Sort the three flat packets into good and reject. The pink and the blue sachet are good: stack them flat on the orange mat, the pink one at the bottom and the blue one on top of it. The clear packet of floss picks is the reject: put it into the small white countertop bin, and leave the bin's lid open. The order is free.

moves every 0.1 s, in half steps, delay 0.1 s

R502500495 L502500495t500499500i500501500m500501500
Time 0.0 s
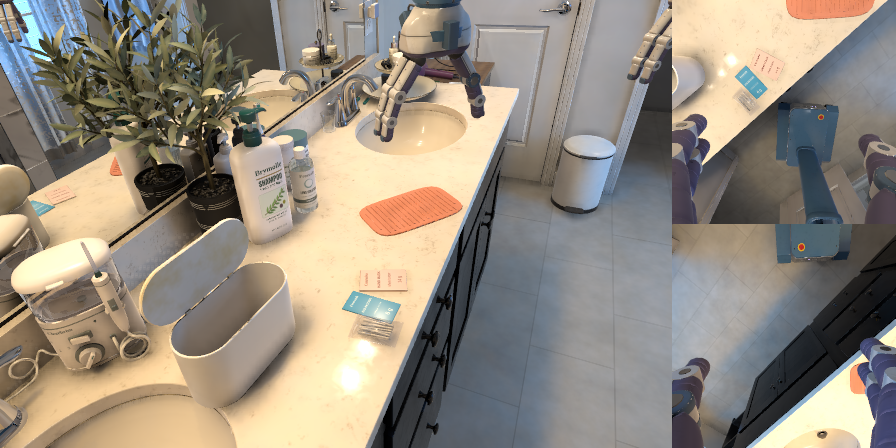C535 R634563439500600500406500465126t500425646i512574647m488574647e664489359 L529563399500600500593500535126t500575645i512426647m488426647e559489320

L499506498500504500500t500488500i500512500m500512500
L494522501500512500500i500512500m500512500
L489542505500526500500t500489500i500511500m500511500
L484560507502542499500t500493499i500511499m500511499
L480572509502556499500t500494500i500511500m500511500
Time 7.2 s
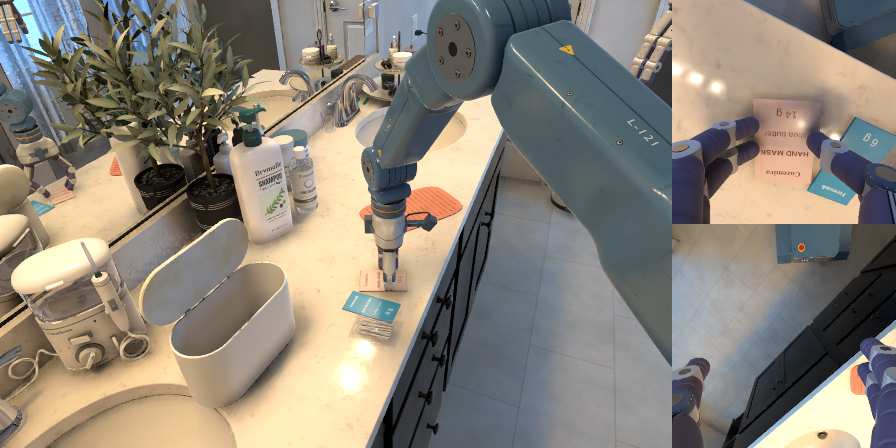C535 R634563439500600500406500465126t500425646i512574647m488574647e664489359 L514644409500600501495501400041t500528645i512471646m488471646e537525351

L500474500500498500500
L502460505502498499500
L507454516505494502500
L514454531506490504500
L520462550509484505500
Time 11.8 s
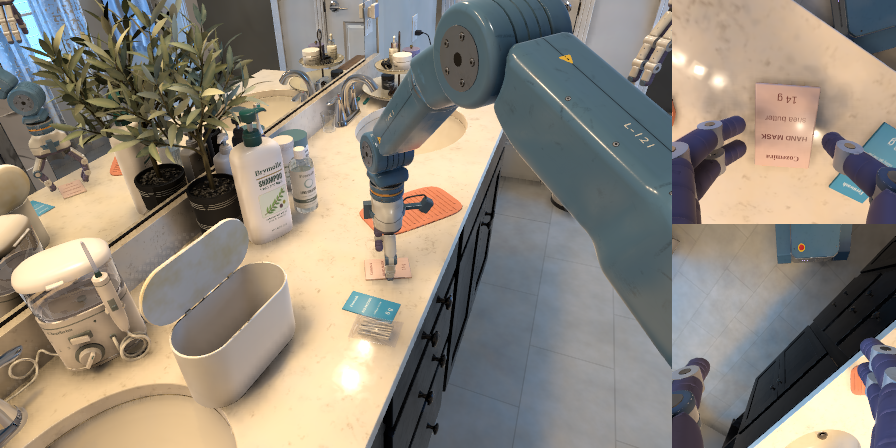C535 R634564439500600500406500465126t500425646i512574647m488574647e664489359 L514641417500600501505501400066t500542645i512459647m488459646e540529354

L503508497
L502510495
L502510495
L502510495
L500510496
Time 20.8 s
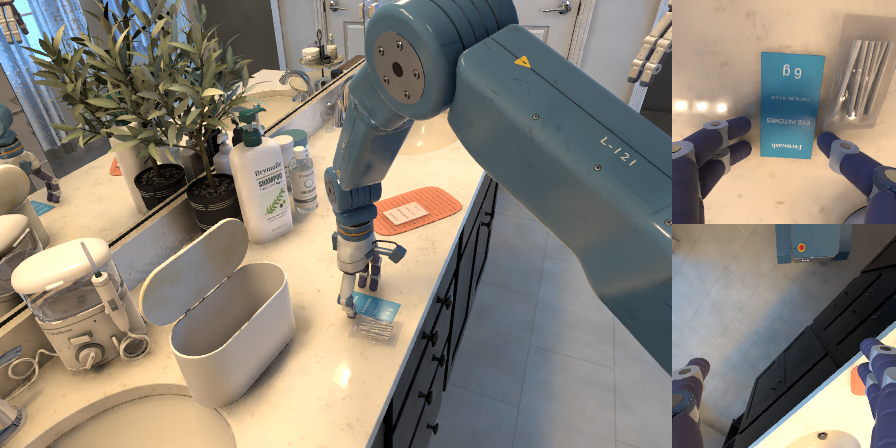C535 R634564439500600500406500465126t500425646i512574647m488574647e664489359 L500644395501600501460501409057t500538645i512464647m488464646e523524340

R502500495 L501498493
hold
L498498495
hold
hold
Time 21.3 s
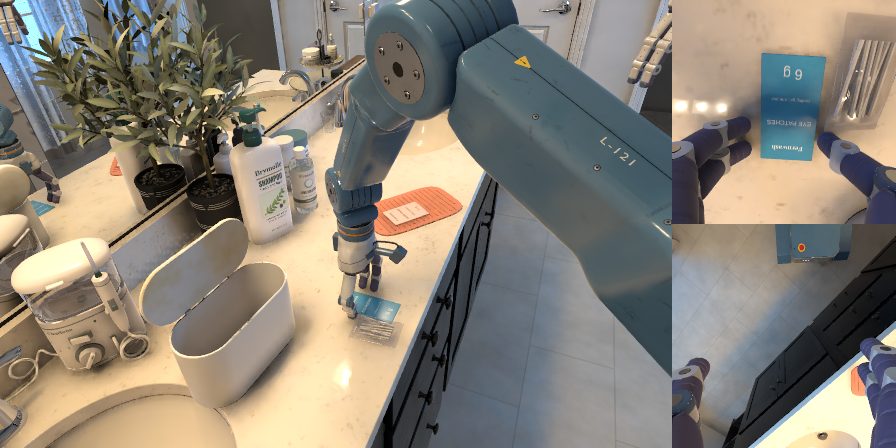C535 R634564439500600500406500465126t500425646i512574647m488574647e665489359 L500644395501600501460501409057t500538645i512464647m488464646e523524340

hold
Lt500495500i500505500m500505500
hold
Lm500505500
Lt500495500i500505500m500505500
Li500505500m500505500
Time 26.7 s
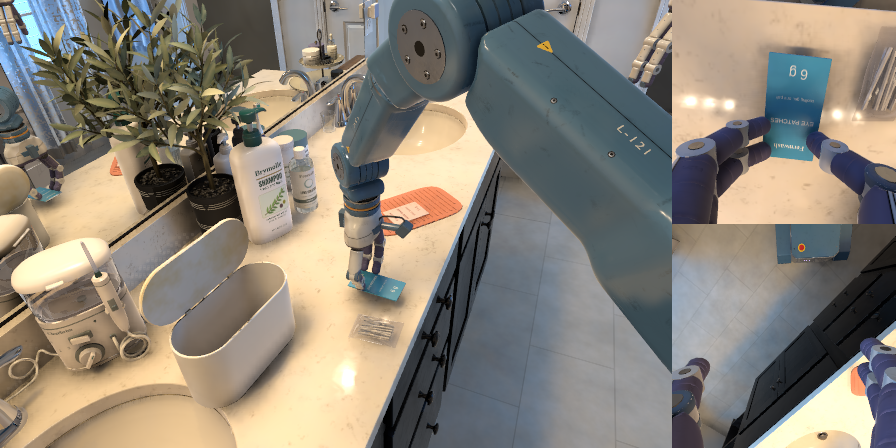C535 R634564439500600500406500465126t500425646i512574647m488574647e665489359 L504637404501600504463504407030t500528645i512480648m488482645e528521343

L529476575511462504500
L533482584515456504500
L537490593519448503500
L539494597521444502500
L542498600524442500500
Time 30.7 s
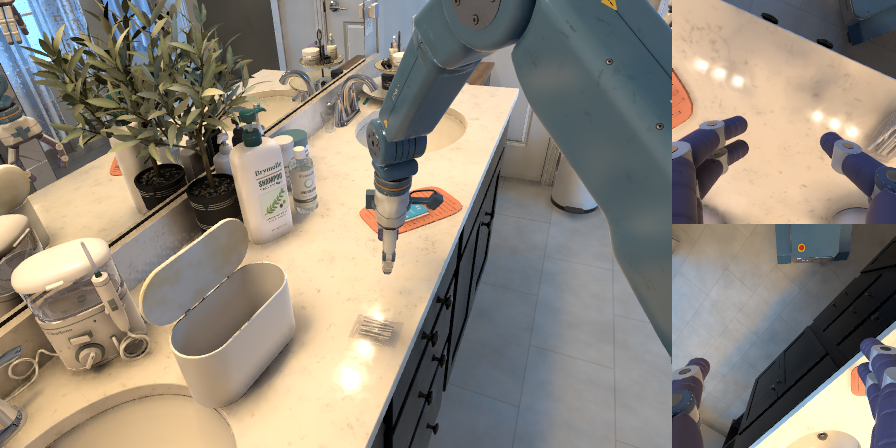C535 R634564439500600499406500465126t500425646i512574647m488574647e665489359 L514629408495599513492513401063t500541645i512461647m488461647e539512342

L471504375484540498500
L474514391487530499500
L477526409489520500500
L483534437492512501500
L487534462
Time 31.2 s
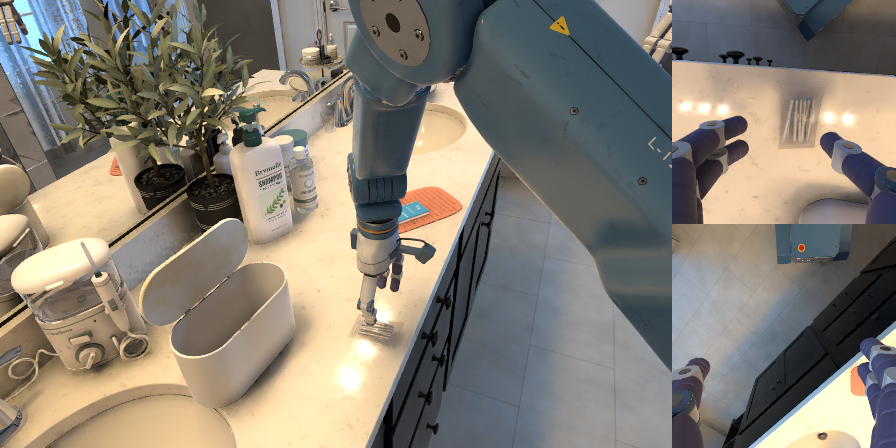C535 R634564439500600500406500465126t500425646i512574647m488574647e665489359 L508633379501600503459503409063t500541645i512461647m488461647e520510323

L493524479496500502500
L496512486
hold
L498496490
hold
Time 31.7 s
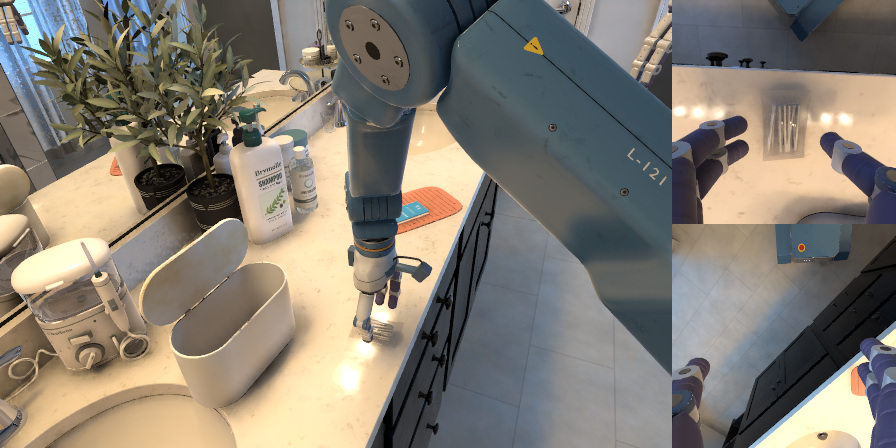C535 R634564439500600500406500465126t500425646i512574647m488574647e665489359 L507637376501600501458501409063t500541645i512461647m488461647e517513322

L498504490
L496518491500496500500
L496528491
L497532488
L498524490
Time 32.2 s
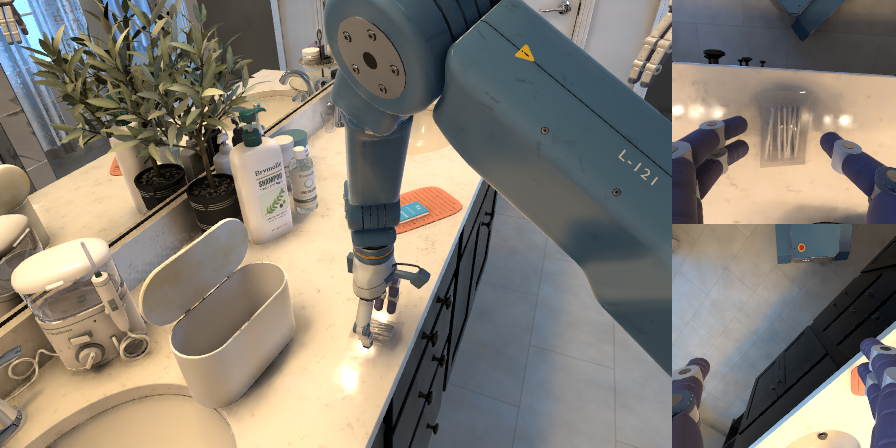C535 R634564439500600500406500465126t500425646i512574647m488574647e665489359 L507642376501600501460501408063t500541645i512461647m488461647e516515324

L500510489498498501500
hold
hold
hold
Lt500495500i500505500m500505500
hold
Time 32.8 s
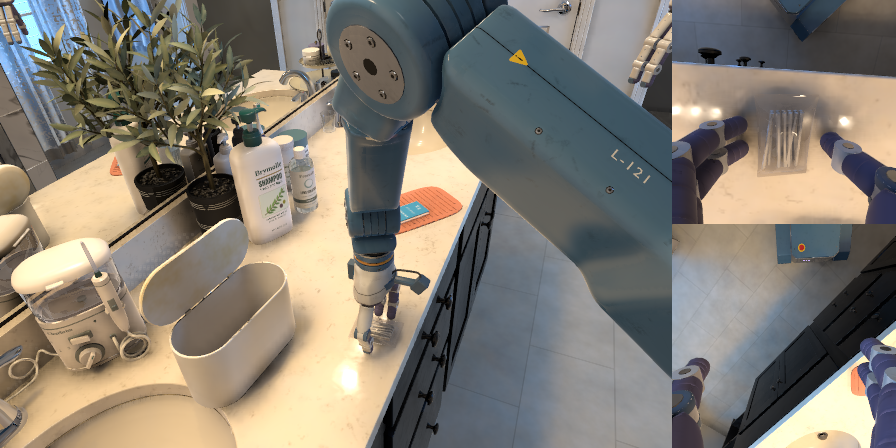C535 R634564439500600500406500465126t500425646i512574647m488574647e665489359 L507644376501600500460501408063t500541645i512461647m488461647e516517327

Lt500495500i500505500m500505500
Lt500495500i500505500m500505500
Lt500495500i500505500m500505500
Lt500495500i500505500m500505500
Lt500495500i500505500m500506500
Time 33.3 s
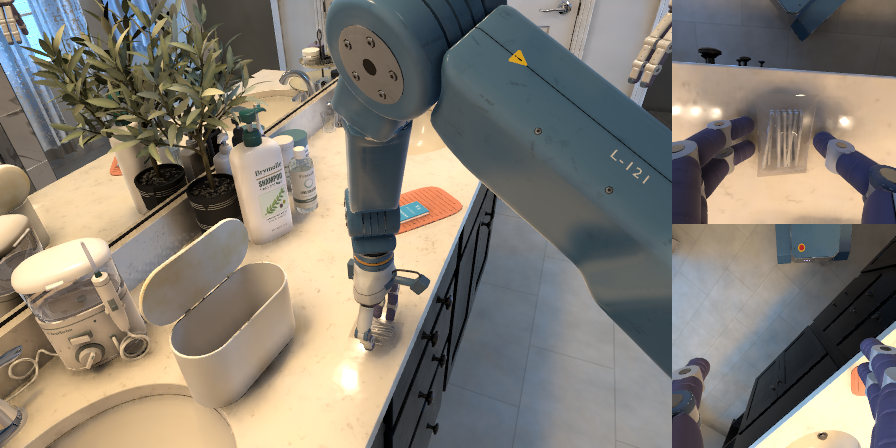C535 R634564439500600500406500465126t500425646i512574647m488574647e665489359 L507644376501600500460501408051t500534646i512467647m488467647e516517327

Lt500495500i500505500m500506500
Lt500501500i500505500m500500499
Lt500502500i500505500m500498500
Lt500499500i500501500m500501500
Lt500493499i500503499m500505499
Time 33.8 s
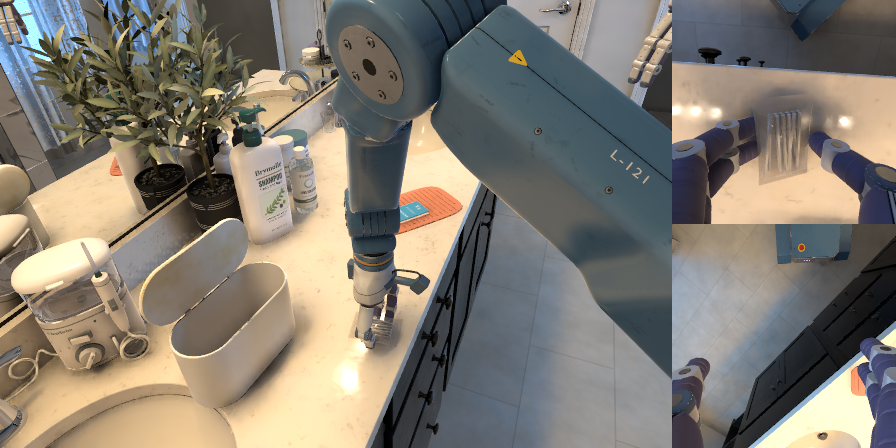C535 R634564439500600500406500465126t500425646i512574647m488574647e665489359 L507644376501600500460501408042t500531646i512474647m488471647e516517327

Lt500489497i500505498m500509498
Lt500488497i500508498m500510498
Lt500490497i500507498m500509498
Lt500493499i500506499m500507499
Lt500494499i500505499m500505499
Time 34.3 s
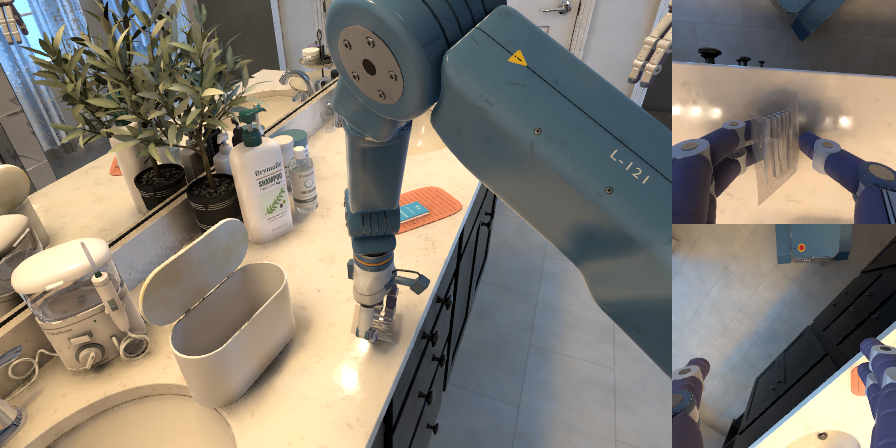C535 R634564439500600500406500465126t500425646i512574647m488574647e665489359 L507644376501600500460501408022t500519643i512480645m488481645e516517327

Li500505500m500504500
Lt500495500i500505500m500504500
Lt500495499i500505499
L500494489i500505499m500505499
L498490490t500494498i500506499m500506499
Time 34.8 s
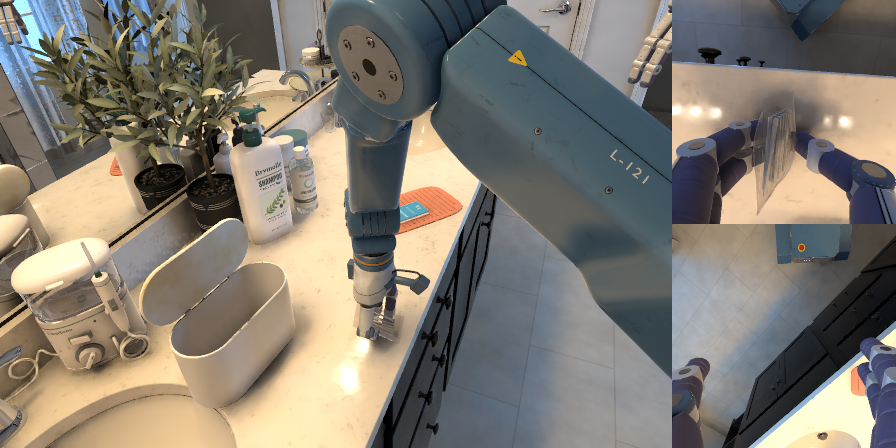C535 R634564439500600500406500465126t500425646i512574647m488574647e665489359 L507644376501600500460501408014t500515643i512484645m488485645e516517327

L496486491
L493476490t500493498
L491460489i500506498
L486440489501498508500m500505498
L481420487503494521500t500493498i500507498m500506498
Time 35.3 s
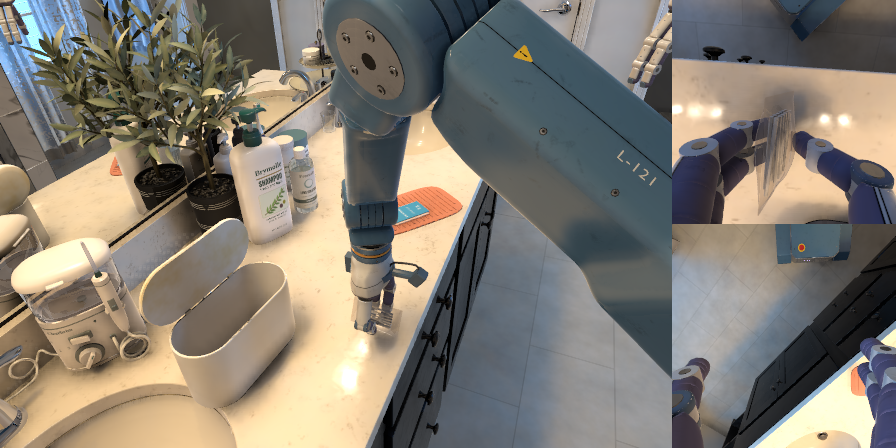C535 R634564439500600499406500465126t500425646i512574647m488574647e665489359 L506639376501600501460501408012t500515644i512485646m488486645e516515323

L476414485504490533500
L473418484505486541500
L469430483505486546500
L464442483505488546500t500492497
L459454481507488545500
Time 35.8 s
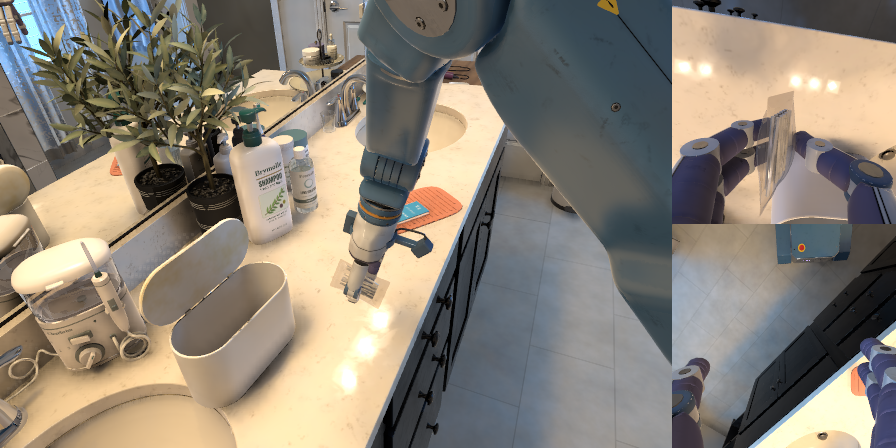C535 R634564439500600500406500465126t500425646i512574647m488574647e665489359 L499619375472596504469495405012t500515644i512486646m488487645e523502314

L454458479510488546500
L451464478511488545500
L448470477511488543500
L444476477511490543500
L437480476513490544500
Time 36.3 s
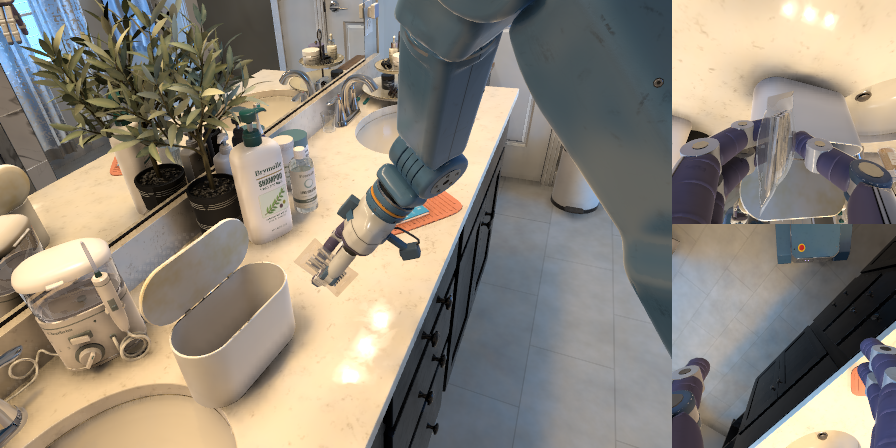C535 R634564439500600500406500465126t500425646i512574647m488574647e665489359 L486609372436577507481493402011t500515644i512486646m488487645e527499313

L428484475513492544500
L414488473513492544500
L409490473511492535500
L414494473504496520500
L426496476500498509500
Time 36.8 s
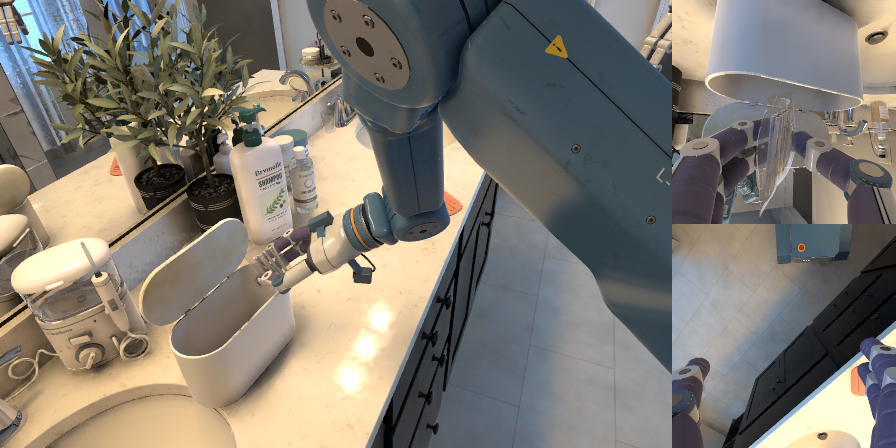C535 R634564439500600499406500465126t500425646i512574647m488574647e665489359 L466604368413548509489500401011t500515644i512486646m488487645e513511309

L446496478500498504500
L469496483
hold
hold
hold
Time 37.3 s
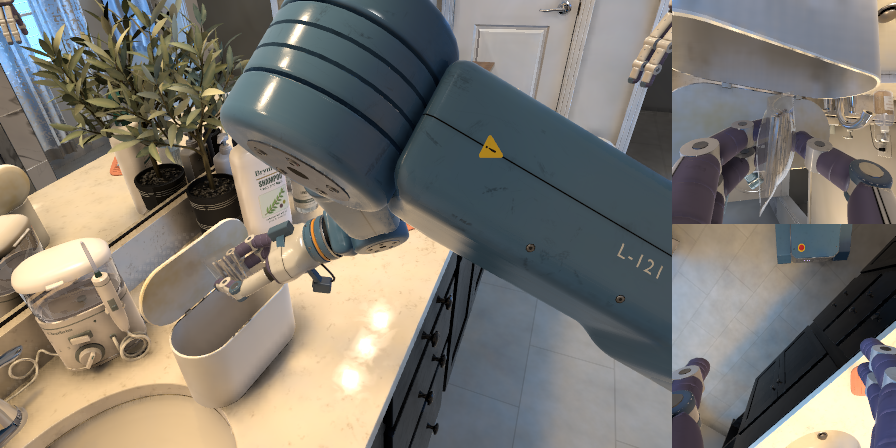C535 R634564439500600500406500465126t500425646i512574647m488574647e665489359 L454604366411544509490500400011t500515644i512486646m488487645e504519300

hold
hold
hold
L497498488
hold
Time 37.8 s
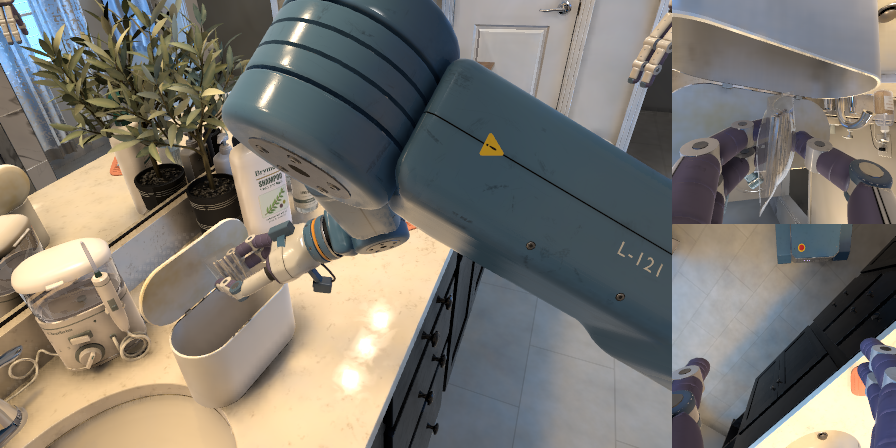C535 R634564439500600500406500465126t500425646i512574647m488574647e665489359 L455604366410544509490500400011t500515644i512486646m488487645e504519300

hold
hold
L491506489
L483516492
L482524495
L485528496
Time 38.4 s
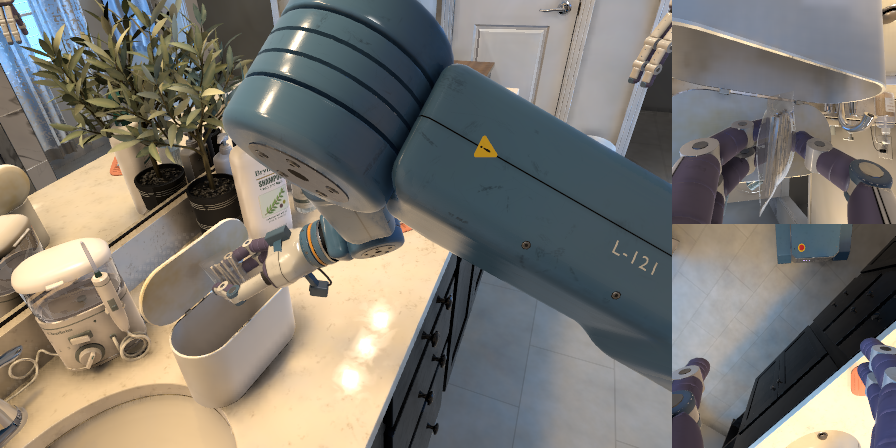C535 R634564439500600500406500465126t500425646i512574647m488574647e665489359 L453607366410544509490500400011t500515644i512486646m488487645e503520301

L491534495
L494536492
L498532490
L500528489
L499514492
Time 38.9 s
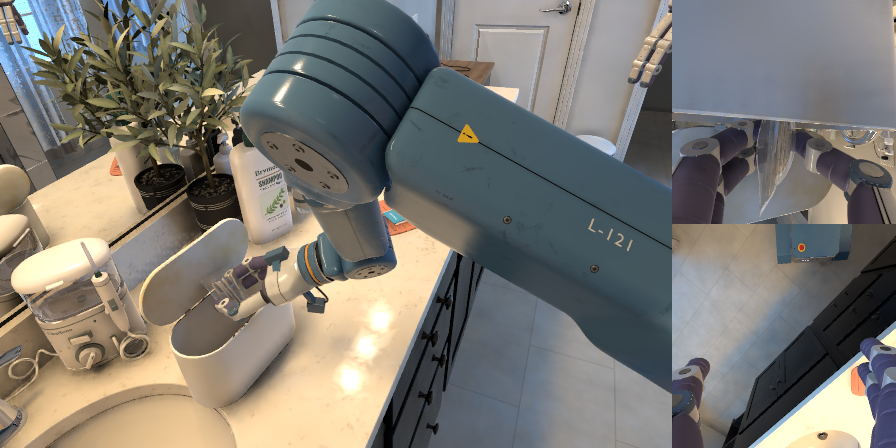C535 R634564439500600500406500465126t500425646i512574647m488574647e665489359 L451615367410544509490500400011t500515644i512486646m488487645e503524309

L499502492
hold
hold
hold
hold
L495496489
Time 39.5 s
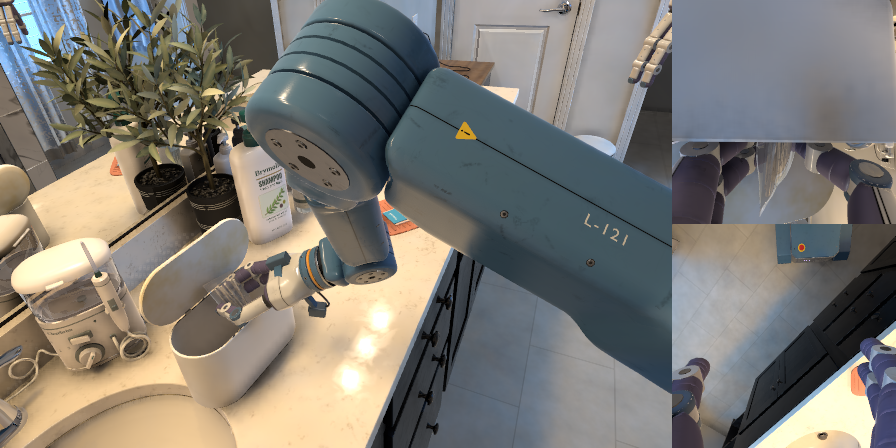C535 R634564439500600500406500465126t500425646i512574647m488574647e665489359 L451617367410544509490500400011t500515644i512486646m488487645e504524311

hold
hold
hold
Lt500495498i500503499m500502499
L498494490t500499500i500501500m500501500
Lt500502500i500498500m500498500
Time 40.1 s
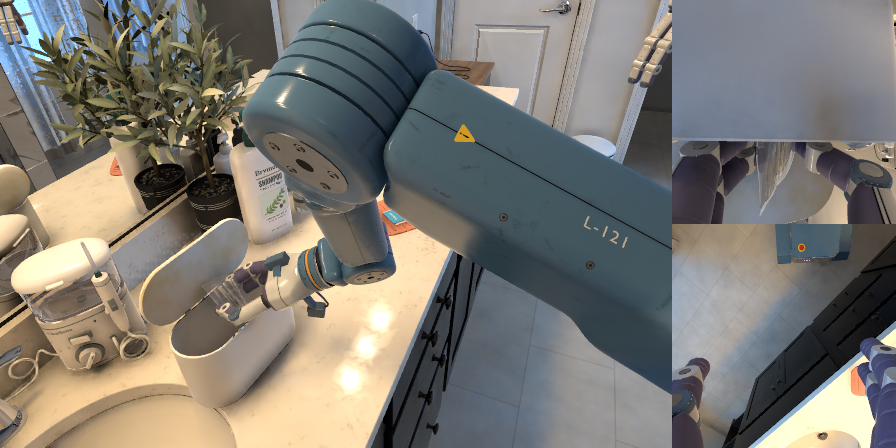C535 R634564439500600500406500465126t500425646i512574647m488574647e665489359 L451617367411544509490500400012t500515644i512485646m488486645e503525310

Lt500504500i500496500m500496500
Lt500511500i500489500m500488500
Lt500524501i500477500m500477501
Lt500522501i500478500m500478501
Li500485500
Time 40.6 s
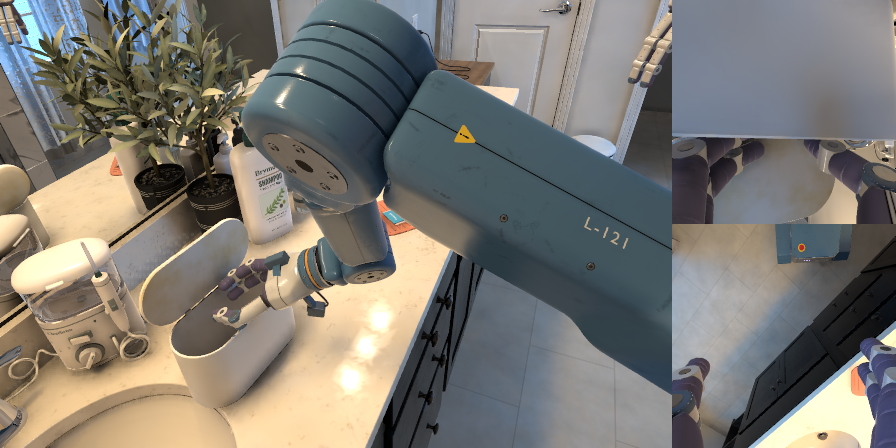C535 R634564439500600500406500465126t500425646i512574647m488574647e665489359 L451617367411544509490500400044t500531645i512470647m488471646e503524310

hold
Lm500497500
Lt500501500
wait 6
L498494490
L501486488
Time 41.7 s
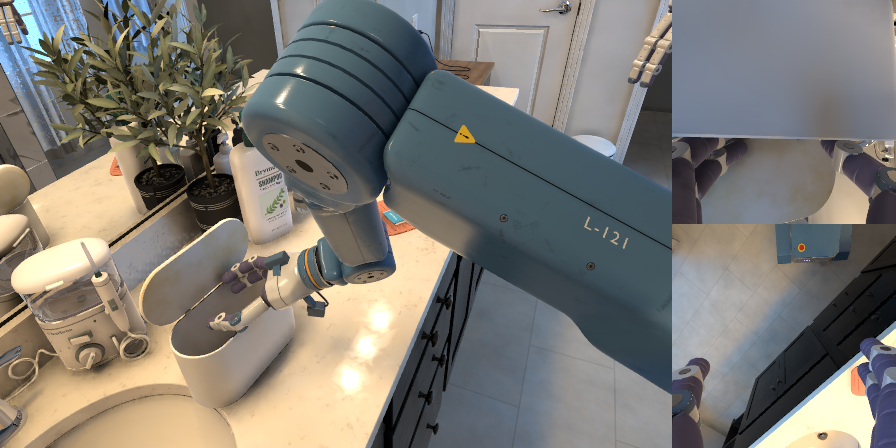C535 R634564439500600500406500465126t500425646i512574647m488574647e665489359 L451617367411544509490500400064t500541645i512460646m488460647e503524310

L505470487
L511458486
L519456483
L528458483498500496500
L536464486496502491500
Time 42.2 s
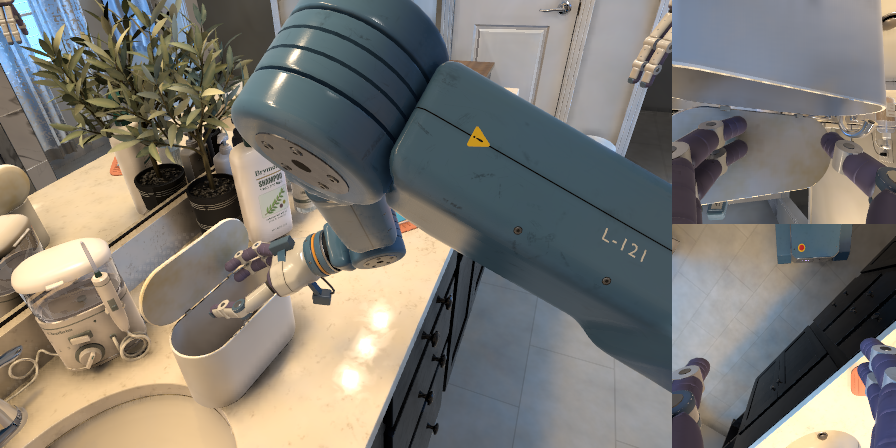C535 R634564439500600500406500465126t500425646i512574647m488574647e665489359 L454610366411544509490500401064t500541645i512460646m488460647e504521305

L545472489491502484500
L559480489487504475500
L570484491484508468500
L575486491484510463500
L576486493484510463500
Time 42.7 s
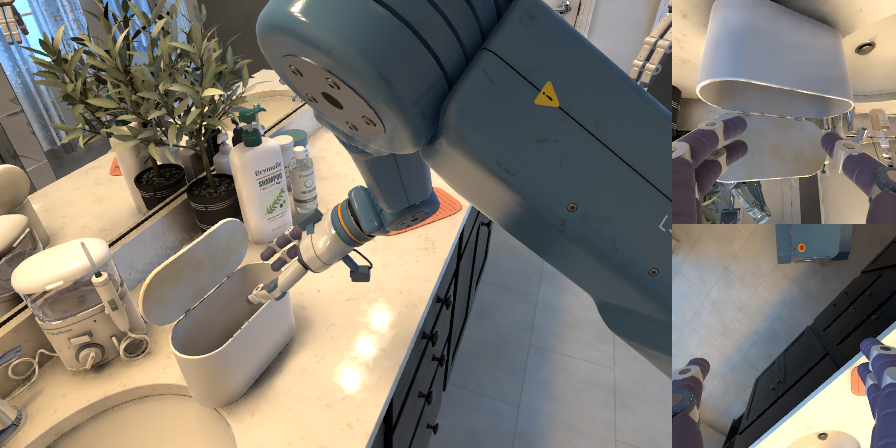C535 R634564439500600499406500465126t500425646i512574647m488574647e665489359 L470604366422562508484493402064t500541645i512460646m488460647e510511300

L571488493487510466500
L563490494490508474500
L546492495494504481500
L528496494495502489500
hold
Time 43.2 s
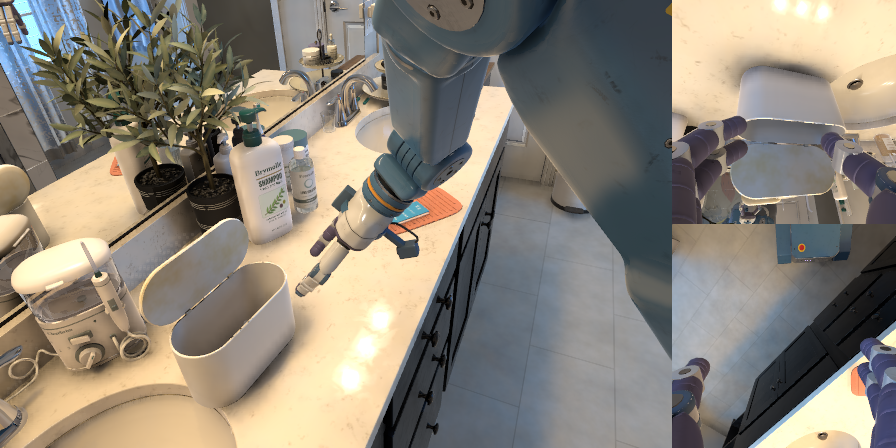C535 R634564439500600500406500465126t500425646i512574647m488574647e665489359 L487602366439579507475489404064t500541645i512460646m488460647e522499299

hold
hold
L498498490
hold
hold
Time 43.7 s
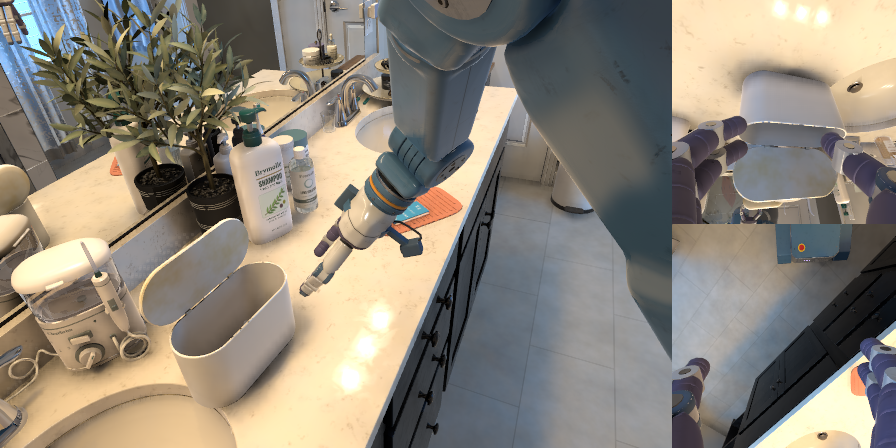C535 R634564439500600500406500465126t500425646i512574647m488574647e665489359 L487602366440579507474489404064t500541645i512460646m488460647e523498299

hold
hold
hold
hold
hold
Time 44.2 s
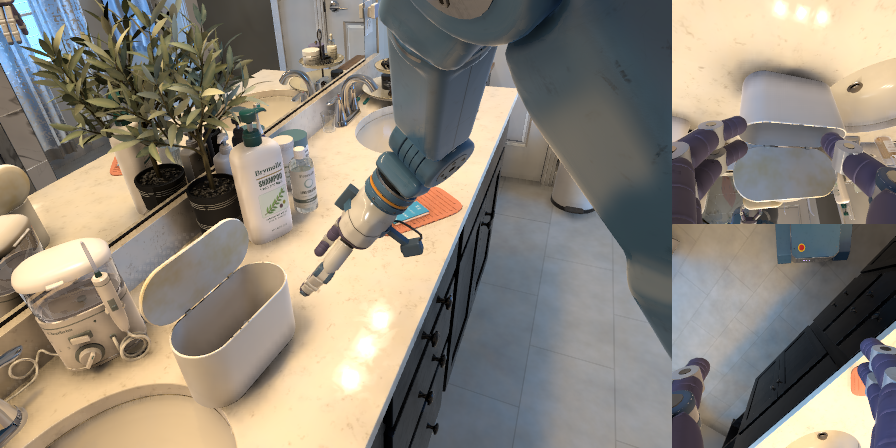C535 R634564439500600500406500465126t500425646i512574647m488574647e665489359 L487602366440579507474489404064t500541645i512460646m488460647e523498299

hold
hold
hold
hold
hold
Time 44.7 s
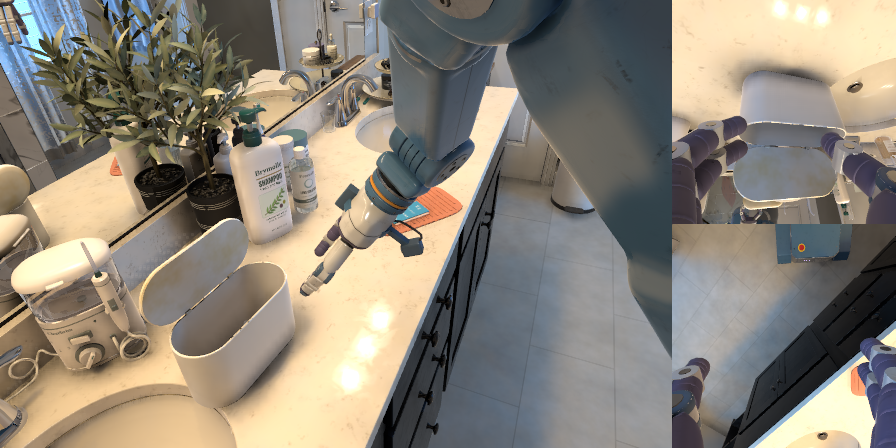C535 R634564439500600500406500465126t500425646i512574647m488574647e665489359 L487602366440579507474488404064t500541645i512460646m488460647e523498299

done
